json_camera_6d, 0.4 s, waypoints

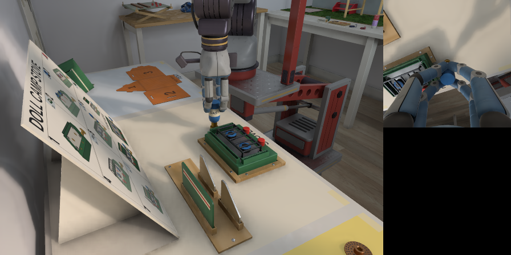R 58 -55 710, 4 86 52, -8 -51 85, 0, tips 19 -5 145, 18 8 146, -18 10 145, -18 -7 146. Base. Camera 393, -4 -86 -51
{"arm": {"position": [0.058, -0.055, 0.710], "rotation": [-0.996, 0.076, -0.051, -0.083, -0.512, 0.855], "gripper": 0.000, "thumb": [0.019, -0.005, 0.145], "index": [0.018, 0.008, 0.146], "middle": [-0.018, 0.010, 0.145], "ring": [-0.018, -0.007, 0.146]}, "base": [0.000, 0.000, 0.000]}

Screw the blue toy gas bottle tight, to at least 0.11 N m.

{"arm": {"position": [0.059, -0.055, 0.710], "rotation": [-0.997, 0.003, 0.073, 0.061, -0.517, 0.854], "gripper": 0.021, "thumb": [0.018, -0.019, 0.147], "index": [0.018, 0.019, 0.147], "middle": [-0.018, 0.019, 0.147], "ring": [-0.018, -0.019, 0.147]}, "base": [0.000, 0.000, 0.000]}
